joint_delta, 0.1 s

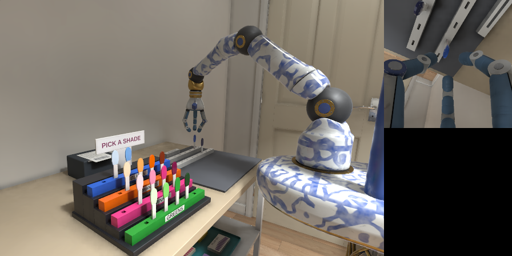R joints 8 46 -16 71 13 64 -24, 609 -162 124, 0 1 -100, 100 0 0, 36, tips 0 -26 147, 23 13 147, -23 13 146. Torso joints 516. Base. Camera 28 758 325, 53 -83 -18, -84 -55 3

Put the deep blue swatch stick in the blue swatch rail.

R499502501509500487500499t500499500i500500500m500501499 B500500500
